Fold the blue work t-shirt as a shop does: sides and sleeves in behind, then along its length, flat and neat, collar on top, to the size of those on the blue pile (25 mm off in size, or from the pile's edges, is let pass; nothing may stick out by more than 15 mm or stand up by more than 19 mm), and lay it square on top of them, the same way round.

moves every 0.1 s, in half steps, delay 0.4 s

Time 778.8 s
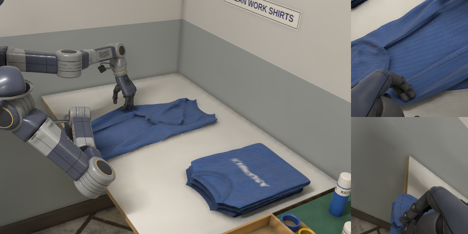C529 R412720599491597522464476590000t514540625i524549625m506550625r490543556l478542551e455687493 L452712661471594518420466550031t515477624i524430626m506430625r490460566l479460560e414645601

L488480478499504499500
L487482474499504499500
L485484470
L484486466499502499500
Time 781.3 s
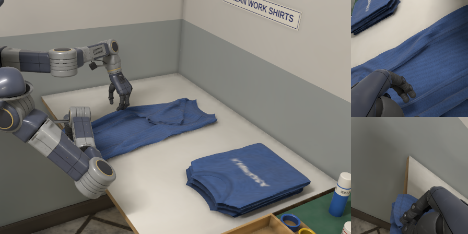C529 R412720599491597522464476590000t514540625i524549625m506550625r490543556l478542551e455687493 L452704643480597515422476558031t515477624i524430626m507430625r490460566l479460560e413638585

L518514505495502491500
L517516506495502491500
L514518506495502491500
L515518508495500491500
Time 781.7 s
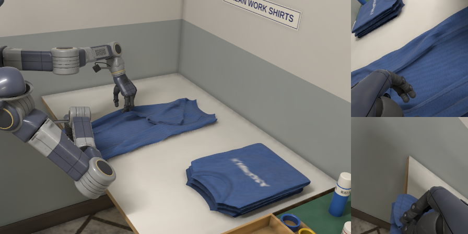C529 R412720599491597522464476590000t514540625i524549625m506550625r490543556l478542551e455687493 L457708643485598511422482560031t515477624i524430626m507430625r490460566l479460560e414638590

L515518508495500491500
L511520506495500494500
L507518504495500494500
L503510503
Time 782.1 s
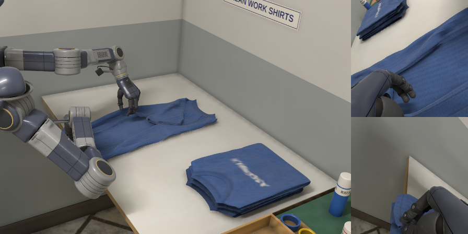C529 R412720599491597522464476590000t514540625i524549625m506550625r490543556l478542551e455687493 L461711645491599507422489561031t515477624i524430626m507430625r490460566l479460560e414640595

hold
hold
hold
L496500501
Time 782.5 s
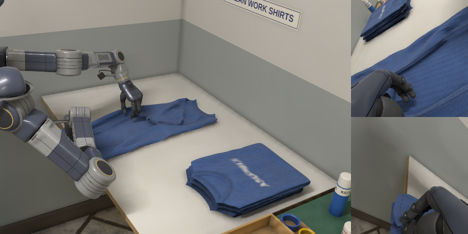C529 R412720599491597522464476590000t514540625i524549625m506550625r490543556l478542551e455687493 L464716646496600502421495562031t515477624i524430626m507430625r490460566l479460560e414643600

L493500507
L490500510499500499500
L490500510
L491502508499500499500
L494504508
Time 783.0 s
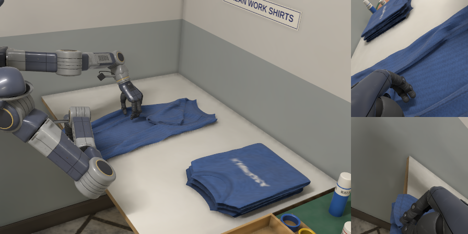C529 R412720599491597522464476590000t514540625i524549625m506550625r490543556l478542551e455687493 L465716646497600502421496562031t515477624i524430626m507430625r490460566l479460560e414644600

L494504505499500499500
L496506504
L497508503500500497500
L499508501
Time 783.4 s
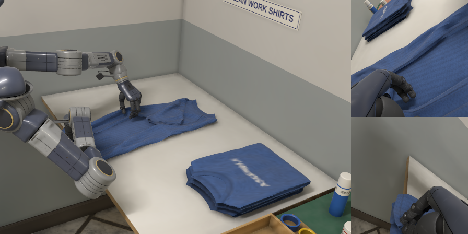C529 R412720599491597522464476590000t514540625i524549625m506550625r490543556l478542551e455687493 L463717648498600501421497562031t515477624i524430626m507430625r490460566l479460560e414644602

L497508500
L497508500
Le500498508
hold
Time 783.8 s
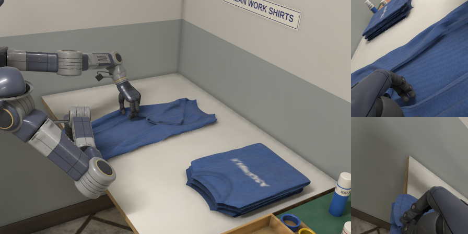C529 R412720599491597522464476590000t514540625i524549625m506550625r490543556l478542551e455687493 L463719649499600501421499562031t515477624i524430626m507430625r490460566l479460560e413645603

hold
hold
Lt500495500i500507499m500504500
hold
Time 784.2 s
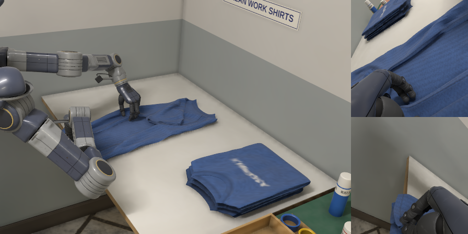C529 R412720599491597522464476590000t514540625i524549625m506550625r490543556l478542551e455687493 L463720650499600501421499562031t515477624i524430626m507430625r490460566l479460560e413646604

Li500506500m500504501
Lt500496500i500504500m500504500
Lt500496500i500504500m500505500
Lt500496500i500505500m500505500
Lt500496500i500505500m500505500
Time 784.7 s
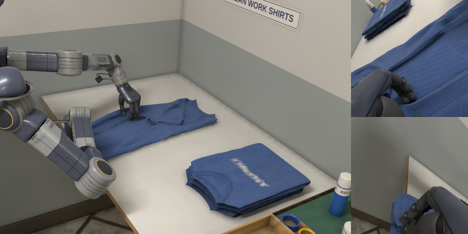C529 R412720599491597522464476590000t514540625i524549625m506550625r490543556l478542551e455687493 L463720650499600501421499562024t515473624i524435625m507433625r490460566l479460560e413645604

Lt499496500i500505500m500505500
Lt499496500i500505500m500505500
Lt500495500i500505500m500505500
Lt500495500i500505500m500505500
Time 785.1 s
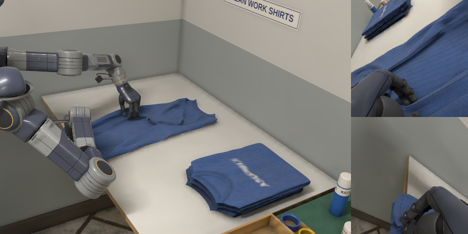C529 R412720599491597522464476590000t514540625i524549625m506550625r490543556l478542551e455687493 L463720650499600501421499562014t516469624i524440625m507438625r490460566l479460560e413645604

Lt500495500i500506499m500506500
Lt500495500i500506499m500506500
Lt500494500m500506500
Lt500492499i499504499
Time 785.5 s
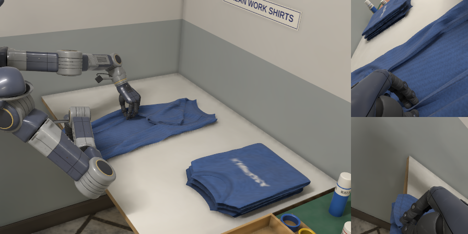C529 R412720599491597522464476590000t514540625i524549625m506550625r490543556l478542551e455687493 L463720650499600501421499562004t515464624i524446626m507444625r490460566l479460560e413645604

Lt500494498i498502499m499503498
Lt502479492i496509496m498511494r500500498l500500499
Lt504466484i494516493m497518490r500500497l500500497
Lt506456476i493519490m497522486l501500497
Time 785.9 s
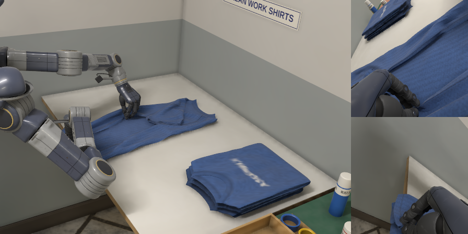C529 R412720599491597522464476590000t514540625i524549625m506550625r490543556l478542551e455687493 L463720650499600501421499562000t515462626i525450626m507449627r490460566l479460560e413645604

Lr500500497
Lr500500497l501499498
Ll501500498
Li493517491r500500497l500500498
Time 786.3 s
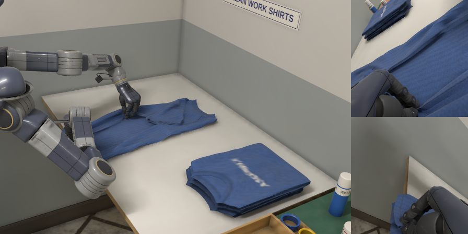C529 R412720599491597522464476590000t514540625i524549625m506550625r490543556l478542551e455687493 L463720650499600501421499562000t514462625i524452625m506451626r490460564l478460559e413645604

Ll500500498
Lr500499497l500500498
Ll500499498
Lr500499498l500499498
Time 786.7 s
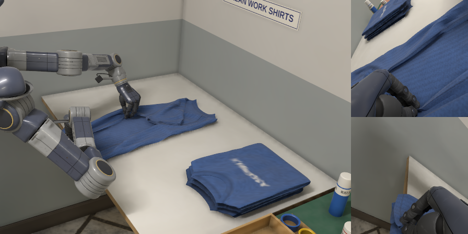C529 R412720599491597522464476590000t514540625i524549625m506550625r490543556l478542551e455687493 L463720650499600501421499562000t514460625i524454624m506451626r490460561l479460555e413645604

hold
Lr499499498l500499499
Ll500499499
hold
Lr500499499
L499498499499500499500
L500494497r500499500
L502490496
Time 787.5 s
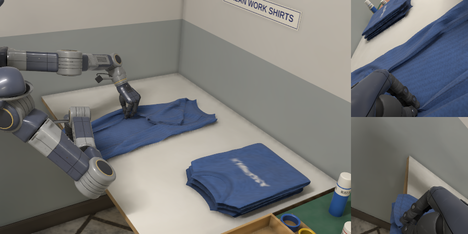C529 R412720599491597522464476590000t514540625i524549625m506550625r490543556l478542551e455687493 L463720650499600501421499562000t514460625i524454624m506451626r490458556l478458551e413645604

L503488494
L504488493
L504490493
L505494490
L506496489
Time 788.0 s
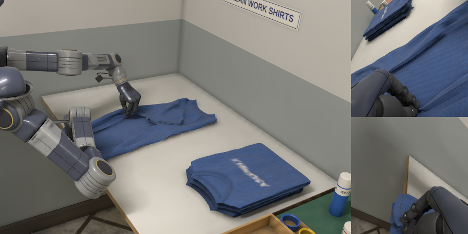C529 R412720599491597522464476590000t514540625i524549625m506550625r490543556l478542551e455687493 L463719649500600500421500562000t514460625i524454624m506451626r490457556l478458551e413645603

L509496489
L509498489499500499500
L506498489
L506498489
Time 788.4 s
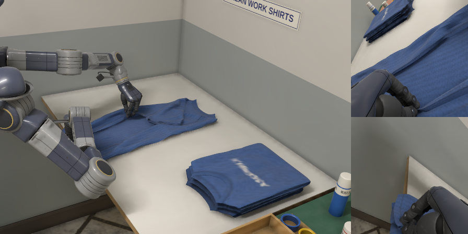C529 R412720599491597522464476590000t514540625i524549625m506550625r490543556l478542551e455687493 L465717647500600500421500562000t514460625i524454624m506451626r490457556l478458551e414644602

L507498490
L507498490
hold
L500498497
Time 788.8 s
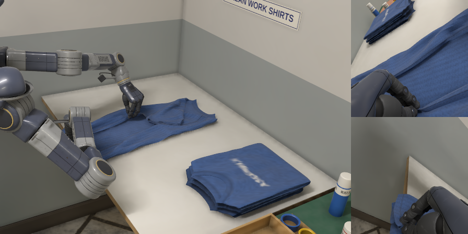C529 R412720599491597522464476590000t514540625i524549625m506550625r490543556l478542551e455687493 L467717645500600500421500562000t514460625i524454624m506451626r490457556l478458551e414644601

hold
hold
hold
L500500497
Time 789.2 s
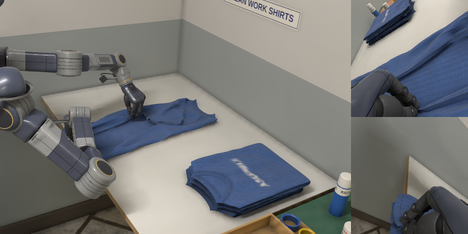C529 R412720599491597522464476590000t514540625i524549625m506550625r490543556l478542551e455687493 L468717643500600500421500562000t514460625i524454624m506451626r490457556l478458551e414644600

L502500496
L503498494
L503498492
L505498490
L506500492
L506500492
L505500490
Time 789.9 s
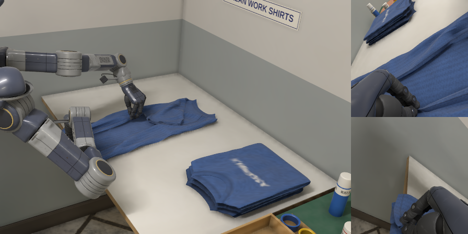C529 R412720599491597522464476590000t514540625i524549625m506550625r490543556l478542551e455687493 L469717643500600500421500562000t514460625i524454624m506451626r490457556l478458551e414644600

L506498489
L507498490
L507500490
L506500492e500496503
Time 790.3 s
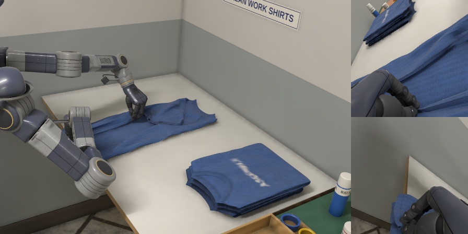C529 R412720599491597522464476590000t514540625i524549625m506550625r490543556l478542551e455687493 L471717641500600500421500562000t514460625i524454624m506451626r490457556l478458551e414645599

L505498490
L505498490
L505500490
L504500493
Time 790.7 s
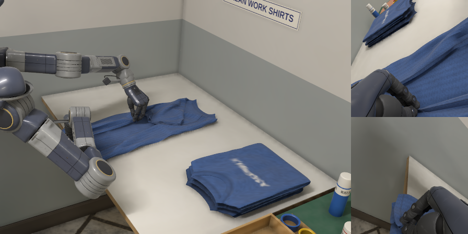C529 R412720599491597522464476590000t514540625i524549625m506550625r490543556l478542551e455687493 L473717639500600500421500562000t514460625i524454624m506451626r490457556l478458551e414645598

L503498494
L502498496
hold
hold
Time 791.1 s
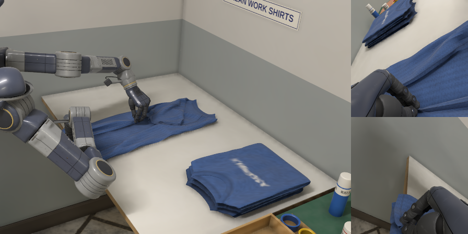C529 R412720599491597522464476590000t514540625i524549625m506550625r490543556l478542551e455687493 L474718637500600500421500562000t514460625i524454624m506451626r490457556l478458551e414644597

L499500499
hold
hold
hold
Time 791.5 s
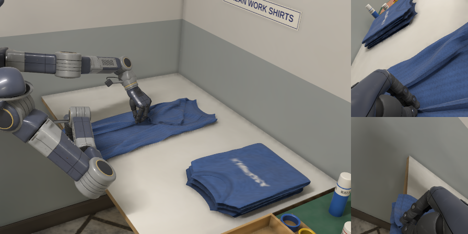C529 R412720599491597522464476590000t514540625i524549625m506550625r490543556l478542551e455687493 L475717636500600500421500562000t514460625i524454624m506451626r490457556l478458551e414644597

L500498500501500501500
R500500500 L501500499
R501500499 L500502497501500501500
L500502497501500501500
L503502497503500503500
R500500497 L504502496
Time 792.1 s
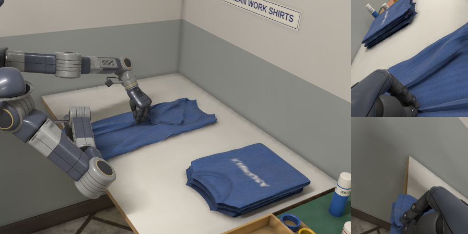C529 R412720599491597522464476590000t514540625i524549625m506550625r490543556l478542551e455687493 L475718636500600500421500562000t514460625i524454624m506451626r490457556l478458551e414644596

R501500499 L503502494501500501500
L502502496501500501500
R500500500 L503502497501500501500
L501502499501500501500
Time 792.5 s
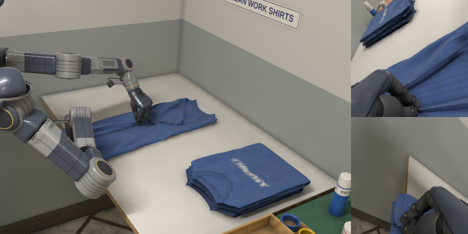C529 R413720599491597522464476590000t514540625i524549625m506550625r490543556l478542551e455687493 L476718635498600501421497562000t514460625i524454624m506451626r490457556l478458551e414645596

hold
R499500499
hold
hold
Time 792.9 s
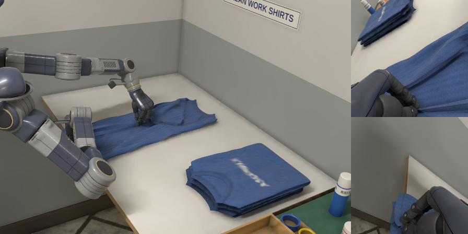C529 R413720599491597522464476590000t514540625i524549625m506550625r490543556l478542551e455687493 L477719635496600502421496562000t514460625i524454624m506451626r490457556l478458551e414646596

hold
Rt506537480i494483491m499485490
Rt504518491i498497498m500498496r500499503l501498502
Rt502492499i500515501m501515500r500499504l501498506
Rt501480500i500521501m501521501r500498506l501498507
Rt501477501i500520500m500522501r500499504l500499505
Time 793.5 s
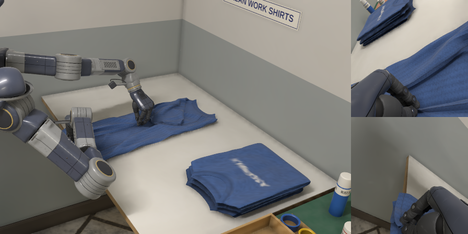C529 R414720599491597522464476590000t514540625i524549625m506550625r490543556l478542551e455687492 L477719635496600503421495562000t514460625i524454624m506451626r490457556l478458551e414646596

Rt500484501i499513499m500512501l500499504
Rt500495500i499505499m500503500r500500502l500500502
Rr500500502
Rr500500502
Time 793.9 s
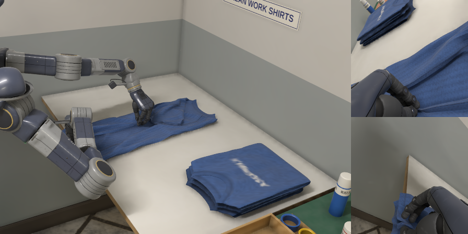C529 R414720599491597522464476590021t515530624i524565627m507567625r490541561l479540557e455687492 L477719635496600503421495562000t514460625i524454624m506451626r490457556l478458551e414646596

Rr500500502
R499498499
R500498497496500498500
R500498494493500498500
R500500494492500497500
R499500496493500496500
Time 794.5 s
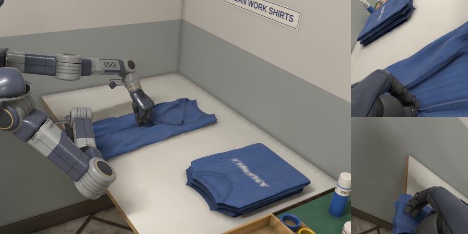C529 R414720599491597522464476590038t515520624i523573625m507573625r490540565l478539560e455687492 L477719635496600503421495562000t514460625i524454624m506451626r490457556l478458551e414646596

R499498496494500497500
R500498494493500498500
R500498494492500497500
R500500494493500496500
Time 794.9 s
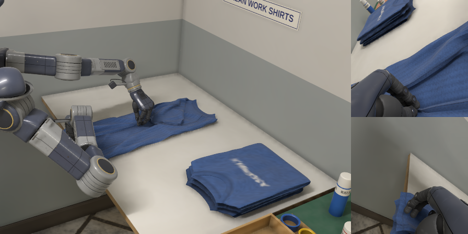C529 R414720598492598518464480591038t515520624i523573625m507573625r490540566l479539560e457686494 L477719635496600503421495562000t514460625i524454624m506451626r490457556l478458551e414646596

R500500494494500497500
R500498494493500498500
R500498494492500497500
R500494494494500497500
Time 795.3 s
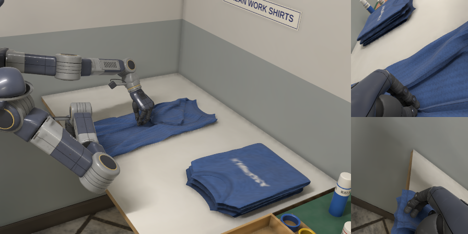C529 R415720596495599513463486592038t515520624i523573625m507573625r490540566l479539560e458684496 L477719635496600503421495562000t514460625i524454624m506451626r490457556l478458551e414646596

R500484494496502498500
R500474494496502498500
R502470493496502498500
R504468493496504498500
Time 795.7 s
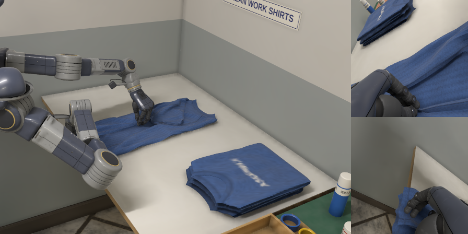C529 R415720595497600508463491593038t515520624i523573625m507573625r490540566l479539560e460682498 L477719635496600503421495562000t514460625i524454624m506451626r490457556l478458551e414646596

R507470490497506500500
R507472487499508499500e509482492
R512472486501512499500e506484486
R516472485501512499500
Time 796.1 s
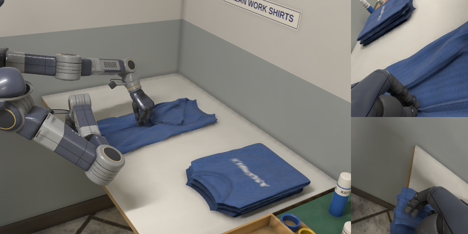C529 R416715594498600505464495593038t515520624i523573625m507573625r490540566l479539560e461679499 L477719635496600503421495562000t514460625i524454624m506451626r490457556l478458551e414646596

R520472484500512500500
R520472484501512501500
R525472482503512500500
R529472481503512500500
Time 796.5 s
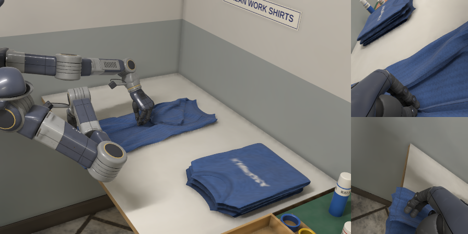C529 R418709591499600504470495595038t515520624i523573625m507573625r490540566l479539560e463676497 L477719635496600503421495562000t514460625i524454624m506451626r490457556l478458551e414646596

R533474480501514499500
R536476480501514499500
R537476481501512501500
R540478481501512501500
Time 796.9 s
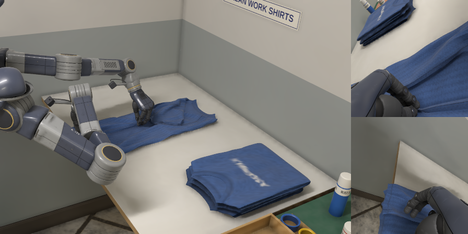C529 R424703588499600506479494598038t515520624i523573625m507573625r490540566l479539560e463674492 L477719635496600503421495562000t514460625i524454624m506451626r490457556l478458551e414646596

R543482479501514499500e491488464
R545484477501514499500
R544486480500512500500
R544488480501510501500
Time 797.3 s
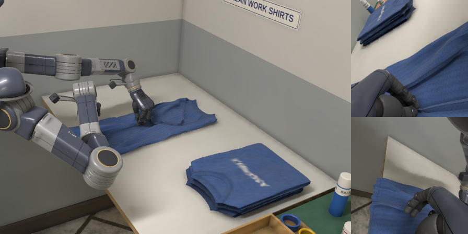C529 R432698583499600508489492599038t515520624i523573625m507573625r490540566l479539560e462673484 L477719635496600503421495562000t514460625i524454624m506451626r490457556l478458551e414646596

R544490480503510500500
R543492481501510499500
R542494483501510499500
R537496484500508500500
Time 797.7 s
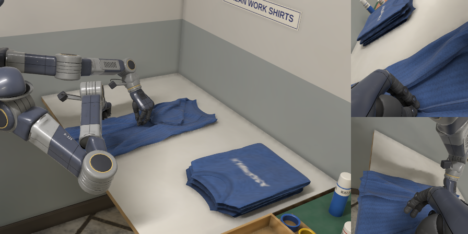C529 R442694579500600509499491600038t515520624i523573625m507573625r490540566l479539560e460671477 L477719634496600503421495562000t514460625i524454624m506451626r490457556l478458551e414646596

R533498485500508500500e493494484
R524498488
R511498495500502500500
R500498500
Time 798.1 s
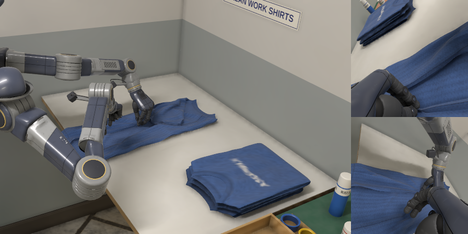C529 R452692575501599510507490599038t515520624i523573625m507573625r490540566l479539560e456671471 L477719634496600503421495562000t514460625i524454624m506451626r490457556l478458551e414646596

hold
hold
hold
Lt507459477
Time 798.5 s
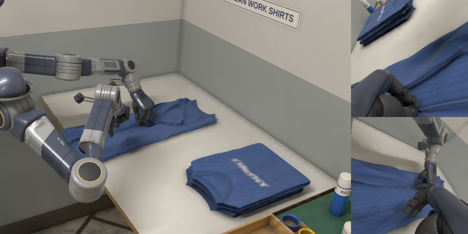C529 R458692572501599510510490599038t515520624i523573625m507573625r490540566l479539560e455671468 L477719634496600503421495562000t514460625i524454624m506451626r490457556l478458551e414646596

Lt505469485i496510495m498512491r500500502l500501501
Lt503493495i499494500m500495497r500502506l501503503
Lt501513499i500481501m500483500r500502505l501502507
Lt501517499i500480501m499482499r500502507l501501505
Lt500521501i499480500m499483500l500500503
Lt500509501i499491500m500493500r500500504l500500502
